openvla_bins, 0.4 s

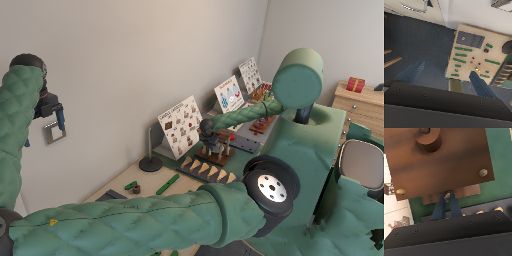R 113 124 1690, 14 65 75, 86 30 -42, 12. L -462 19 857, -6 86 50, 52 -40 76, 110. Base. Camera 1051, 6 -86 -50

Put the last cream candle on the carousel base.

127 136 132 128 128 128 1 128 128 128 128 128 128 255 128 128 128
